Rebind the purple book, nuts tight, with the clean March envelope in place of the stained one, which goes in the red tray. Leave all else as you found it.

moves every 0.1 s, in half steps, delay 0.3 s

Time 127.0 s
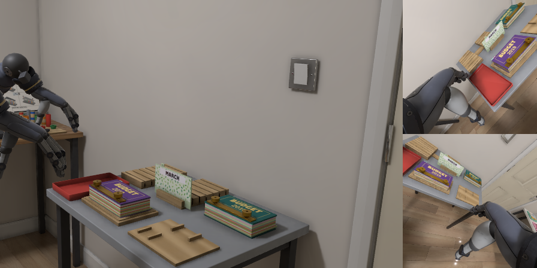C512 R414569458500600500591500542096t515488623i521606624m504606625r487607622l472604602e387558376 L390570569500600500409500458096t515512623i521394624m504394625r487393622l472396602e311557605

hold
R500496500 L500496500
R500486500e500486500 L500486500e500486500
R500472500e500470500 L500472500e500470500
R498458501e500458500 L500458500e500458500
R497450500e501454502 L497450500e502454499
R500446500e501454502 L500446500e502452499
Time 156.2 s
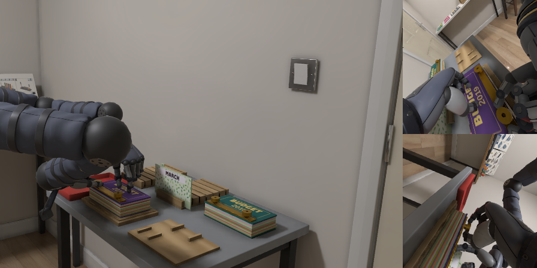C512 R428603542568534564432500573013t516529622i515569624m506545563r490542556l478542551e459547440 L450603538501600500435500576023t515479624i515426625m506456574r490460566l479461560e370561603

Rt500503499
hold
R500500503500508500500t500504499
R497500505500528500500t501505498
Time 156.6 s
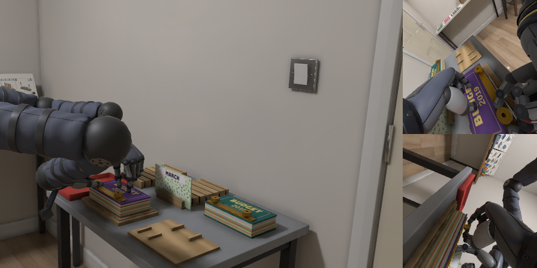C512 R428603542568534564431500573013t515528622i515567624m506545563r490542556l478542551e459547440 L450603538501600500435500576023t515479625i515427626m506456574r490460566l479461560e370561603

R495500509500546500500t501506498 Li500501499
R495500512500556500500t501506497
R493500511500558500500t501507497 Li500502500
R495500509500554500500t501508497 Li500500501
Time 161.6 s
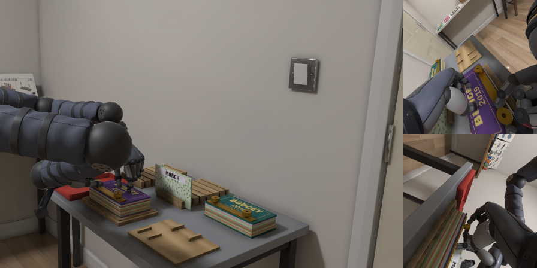C512 R429602542579534551446500584012t516529621i515566624m507545562r490543556l478541551e458552449 L450603538500600500435500576023t515479625i515426625m506456574r490460566l479461560e371561603

R494500508499546498500t500496502i500499501m499498512r500497510l501498509e464554576
R495500507499526498500t500494503e479528543 Li500502500
Ri500498501
Ri500496500m500501503r500500503l500500502 Li500503500
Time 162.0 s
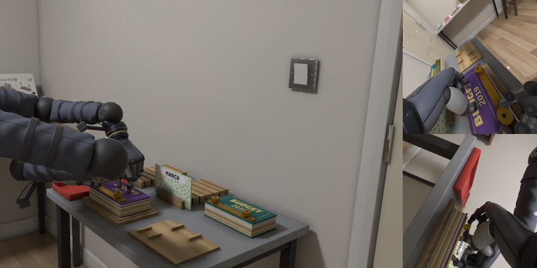C512 R428603543592534519481499598011t515529621i515566624m507545563r490543556l478541551e453563464 L450603538500600500435500576023t515480625i515427625m506456574r490460566l479461560e371561603

R502502499t500499501i500495500
Ri501495500 Li501503499
Rt501519496i503482494m500500499r500500499l500500499
Rt505542482i508462478m500500497r500500497l501500497
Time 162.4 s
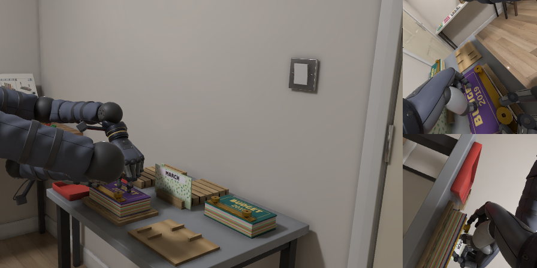C512 R428602543593534512487500599015t515523624i515564626m506543574r490540566l479539560e450566470 L450603538501600500435500576022t515479625i515427626m506456574r490460566l479461560e371561603

Rt508554465i512450459 Li500499500
Rt509553464i513451458m500500497r500500497l501500497 Lt500502500i499498501
Rt508553464i513449457m500500497r500500497l501500497
Rt508549467i514446457m500500497r500500497
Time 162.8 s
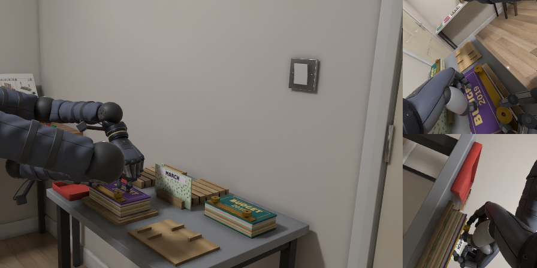C512 R428602543593534512488500599008t515529624i516560625m506544572r490540564l479539558e450566470 L449603538500600500435500576020t515478624i516430625m506456574r490460566l479461560e371561603

Rt508547469i514444457m500500497r500500497l500500498 Li500497500
Rt508546469i515443456m500500497r500500497l500500498 Li500496500
hold
R498500507501496502500m500500497r499501498l500501498 Li499496501
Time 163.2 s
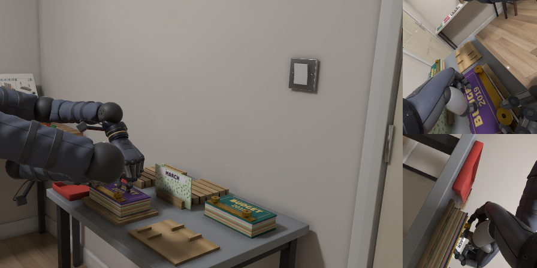C512 R428603542594534511488500599005t515534622i515565624m506544568r491540560l479539554e451566469 L450603538501600500435500576021t515480624i515430625m506456574r490460566l479461560e371561603

R498500507501490502500
R499500506500484500500
R498500504500480500500m500501498r500501499l500501499 Lt501500501
R498500504500476500500
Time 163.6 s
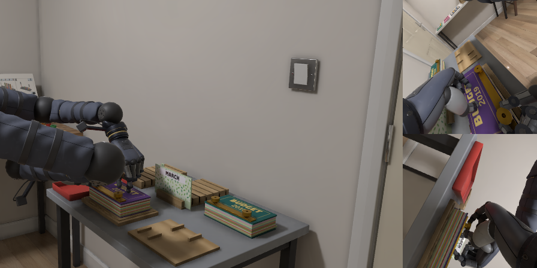C512 R428603542593534514486500599005t515534622i515565624m506544565r490541558l479540552e451566468 L450603538500600500435500576022t515480624i515428625m506456574r490460566l479461560e371561603

R498500504500474503500 Li499496501
R498500504500476503500r500501499l500501499
R498500504500478500500 Li500497500
R498500504500482500500e511476478
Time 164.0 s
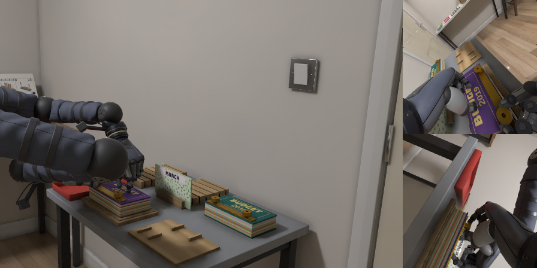C512 R428603542591534526473500596006t515534622i515565624m506545563r490541557l478541551e454563463 L450603538501600500435500576022t515479625i515427626m506456574r490460566l479461560e370561603

R497500505501488502500
hold
hold
R498500507500490500500
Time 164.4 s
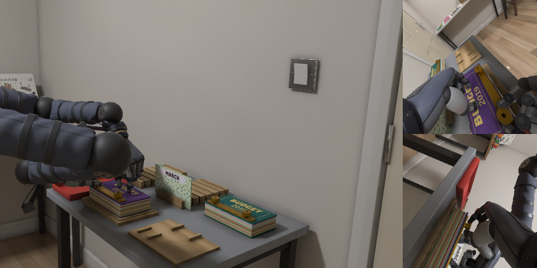C512 R429603542586534538460500592006t515535622i515565624m506545563r490542556l478542551e457557456 L450603538500600500435500576023t515479625i515426625m506456574r490460566l479461560e371561603

R498500504500482500500 Li500499500
R498500504500476500500
R500500503500472500500
R500500503500470500500 Lt501501500i500500501
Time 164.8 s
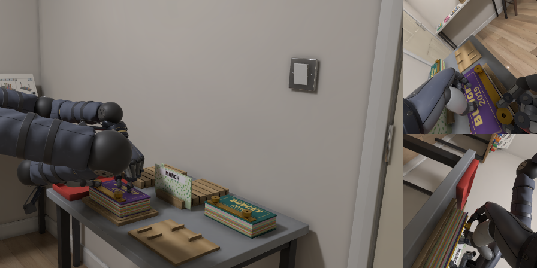C512 R429603542585534541456500590006t515535622i515565624m506545563r490542556l478542551e457556454 L450603538500600500435500576023t515479625i515426625m506456574r490460566l479461560e371561603

R500500503500470500500e505468459
R500500503500472503500
R498500504500474503500t507545470i515443455r500501500 Li499500500
R497500503500484500500 Lt501499500
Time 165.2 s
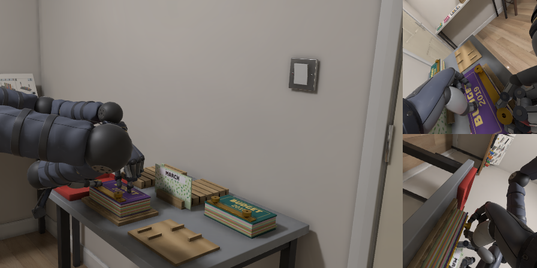C512 R429603541574533558438500578005t515535622i515566624m506545563r490542556l478542551e459549443 L450603538501600500435500576023t515480625i515427626m506456574r490460566l479461560e371561603

R495500504500492500500
hold
Li500500499
hold
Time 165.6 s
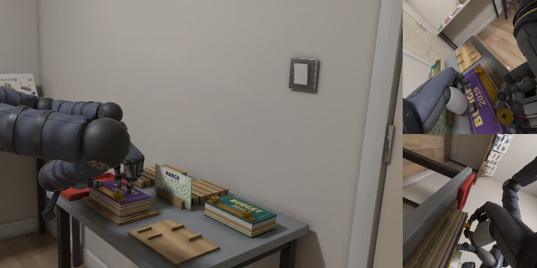C512 R429603541567534566430500571005t515535622i515566624m506545563r490543556l478542551e459547438 L450603538501600500435501576023t515480624i515427626m506456574r490460566l479461560e370562603

R495500504500490500500 Lt501499500
R497500503500482500500
R497500503500476500500
R497500503500478500500 Li500501501
R495500504498486501500
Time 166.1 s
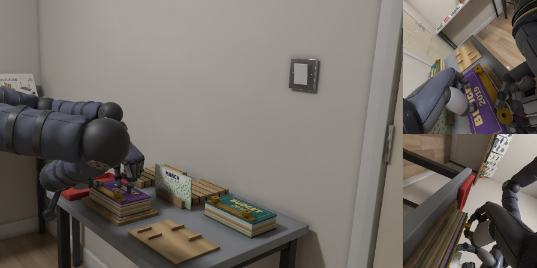C512 R429603541564534569427500568005t515535622i515566624m506545563r490543556l478542551e458546435 L450603538500600500435500576023t515479624i515427625m506456574r490460566l479461560e371561603

R495500504
R495500504500496500500
hold
hold
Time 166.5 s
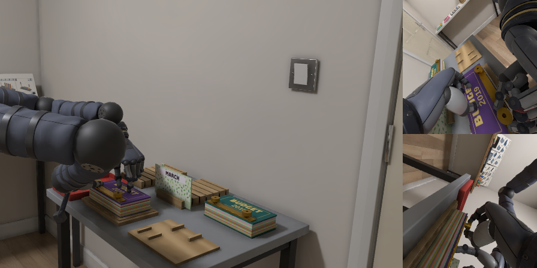C512 R429603541556534576420500559005t515535622i515566624m506545563r490543556l478542551e458546431 L450603538500600500435500576023t515480624i515428625m506456574r490460566l479461560e371562603

Rt505535481i511451471
Rt501513495i503481494
Rt500499500i500501500 Lt500499500
Rt500499500i500503500
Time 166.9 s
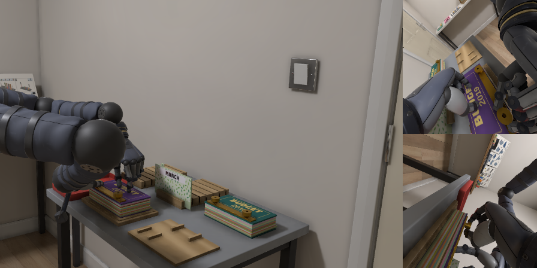C512 R429603541555534576419500559005t515535622i515566624m506545563r490543556l478542551e458546430 L450603538501600500435501576023t515480624i515428626m506456574r490460566l479461560e370562603

Rt500500499i500505500 Li501500500
Rt500500499i500504500 Lt500499500
R498498501i500501500
R503482497500506500500i500498500
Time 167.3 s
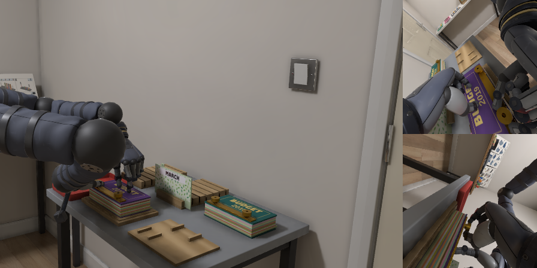C512 R429603542555534576419500558011t515530623i515568624m506545563r490543556l478542551e458546431 L450603538501600500435501576022t515479624i515427626m506456574r490460566l479461560e370562603

R508470491500514500500t500503499i500496500e504464505
R522476477500536500500t500501500m500500501 Li500500499
R538490461500558500500t500494502i500500501m500499505r500499502l500499501
R552500447500578500500t500493502i500502501m500500506r500498506l501498505e495566507
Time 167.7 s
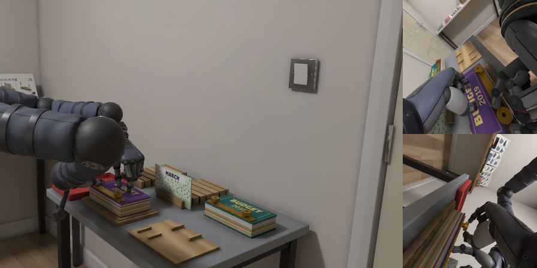C512 R429600541557534575421500561012t515530622i515569624m506545563r490543556l478542551e458545431 L450603538501600500434501576022t516479624i515427626m506456574r490460566l479461560e370562603

R561502439500590500500t500494502i500503501m500500503r500499504l500498504e492596512
R557506440498584501500m500498504r500497504l501498506e491580530 Lt500501501i500500501
R546506452499568498500m500498504r500498504e493554542
R530518470499544498500m500499504l501500504e494540531
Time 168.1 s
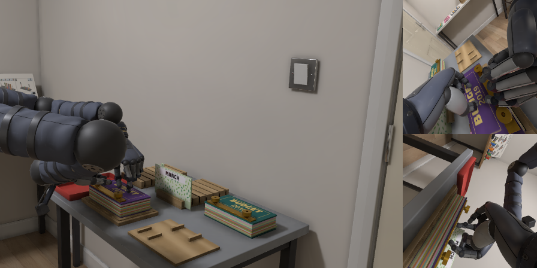C512 R438598531584534542455499589016t515525623i515569625m506544568r490541560l478540554e458547432 L449603538500600500435500576021t515478624i515427625m506456574r490460566l479461560e371561603

R517532486500522500500t500503500i500497500m500501504r500501504l500500502e492530519
R507524496t500505500i500495500e495518509 Li499500500
R503510500500504500500i500495500m500501502 Lt500501500
Rt500504500i500495500 Lt500501500
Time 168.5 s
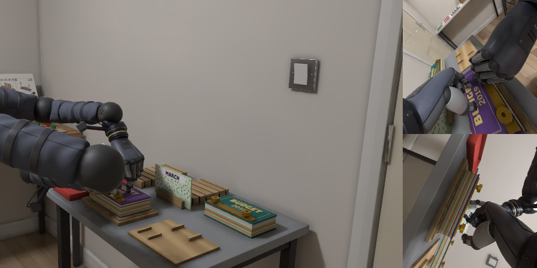C512 R447600521594534504495500600018t515524624i515570625m506542572r490539564l479539559e456560438 L449603538500600500435500576021t515478625i515427625m506456574r490460566l479461560e371561603

R501502502500500500500t500499500i500495500
Rt501500500i500499500
Rt502522493i503480492m500500499r500500498l500500499 Lt500501500i500499500
Rt506544478i509460477m500500497r500500497l501500498
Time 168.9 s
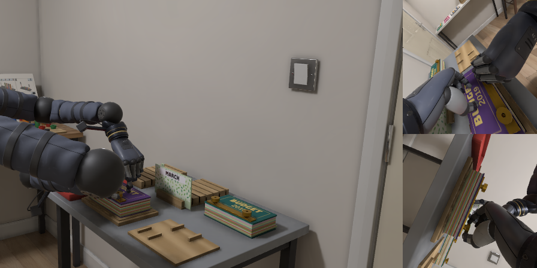C512 R447603520594534502498500600012t514526624i515564626m507543574r490540566l479539559e456562440 L449603538500600500435500576022t515479624i515428625m506456574r490460566l479461560e371561603

Rt509556461i513449459l501500497
Ri513450460m500500497r500500497
Rt510555461m500500497r500500497l501500497
Rt509552464m500500497 Lt501501501i500498501
Rt508547467i513447460m500500497r500500497l500501498
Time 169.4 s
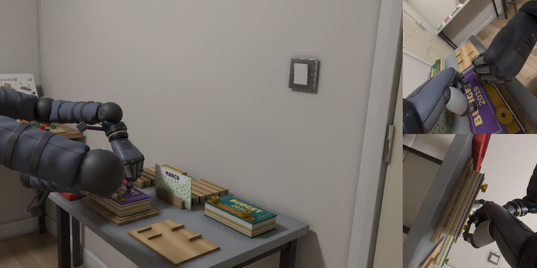C512 R447603520594534502498500600007t514532623i515564624m507543571r491540563l479539557e456562439 L450603538501600500435500576022t515479624i515428625m506456574r490460566l479461560e371562603

Rt507542470m500500497l500500498
Rt507543470m500500497r499500497l500500498 Lt502502500
R514500507502496499500 Li500498500
R515500506502490499500m500500497r500501498l500501499
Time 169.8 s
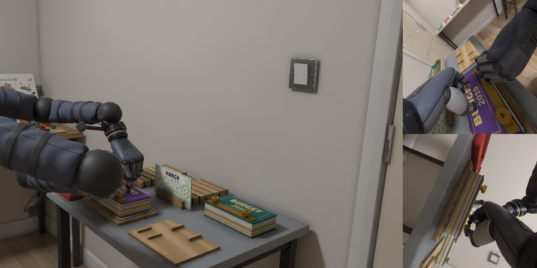C512 R446603519594535502498500600000t517539621i516564623m507543567r491540560l479540554e456563439 L449603538501600500435500576022t514479625i515428626m506456574r490460566l479461560e371562603

R517500504500484500500t507545467i512450464l500501499
R519502505500480500500 Lt503502501
R519502505502478499500t506539472i511453468m500501499r499501499l500501499 Lt503503501
R518504506502476499500t505535476i510455471
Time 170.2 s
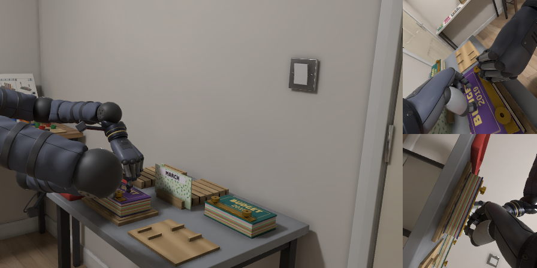C512 R445602519593535508491500600000t517541620i516562623m507544564r490541557l479540552e456561436 L449603538501600500435501576022t514479624i515427625m506456574r490460566l479461560e370562603

R519504508500476500500t504531481i509457475m500501500r499502500l500501500
R519504508500474500500t503527485i508461480m500500501e494464455
R522502508502474499500t502523488i507466483m500500502r500501501l500500501 Lt504502501
R522502508502472499500t501519491i506471486r500500501
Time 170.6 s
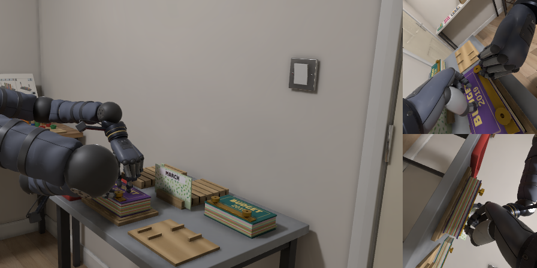C512 R445602518591535522477500597000t518542620i516562624m507544563r490541557l478541551e456558428 L449603538501600500435500576022t514479624i515427625m506456574r490460566l479461560e371562603

R524504507502470499500t500515494i505476489m500500502r500499502l501499502 Li500499500
R528504506499472498500t500512495i503487494m500500502
R528506506499474498500t499507498i501493498m500500503r500499502l501499502 Lt505503500
R529506507500474500500t498501500i500498499 Lt505503500
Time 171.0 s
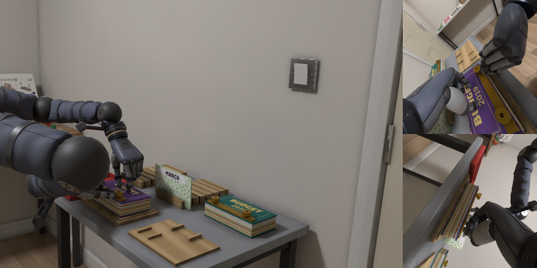C512 R444602519585534539458500591000t518539621i517554623m507544565r490542558l478541552e454552418 L449603538501600500435500576022t514478625i515426626m506456574r490460566l479461560e371561603

R529506510500476500500t497496502i499503501m499499503r500500502l500500502
R527504511502480499500r500500502l500500502
R527504514499486498500m500500502r500499502
R526506515499494498500t498498502i500498500m500500502
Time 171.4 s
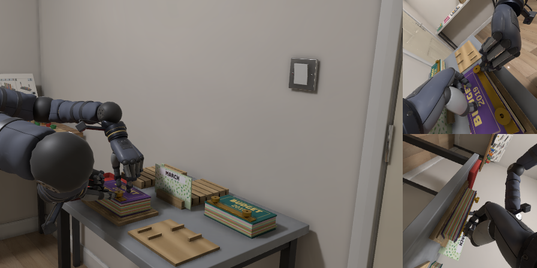C512 R445602518576535555442500581000t517540621i517554623m507544568r490541560l479540554e450548407 L449603538501600501435500576023t515480624i515427625m506456574r490460566l479461560e371561603

Rt499499501i500496499m500500501l501500501 Li500499500
Rt499500501i501495499
Rt500501500i501495498 Lt504501501i501500500
R516502510t499498501i500498499
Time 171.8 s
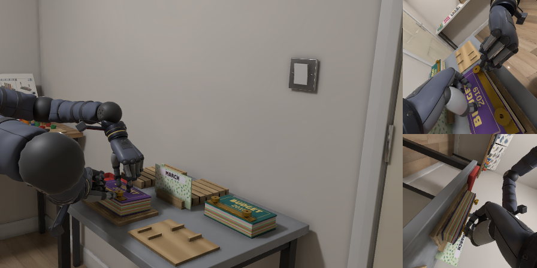C512 R445602517572534561436500576000t516541621i516555624m506543570r490540562l478540556e448547403 L449603538501600501435500576024t515480624i515427625m506456574r490460566l479461560e371561603

R504500502t499490503i499507501m500500502r500500502l500500501e500494500 Lt504500501
R500498503500512500500t498483504i498515502l500499502e506502511 Li499501500
R502496512502528499500t496482503i498516502m500500502r500500502l500499503
R499498514500538500500i499511501m500500502r500500502l500500502 Lt500501500
R499500511498538501500l500500501 L498514501t499501500
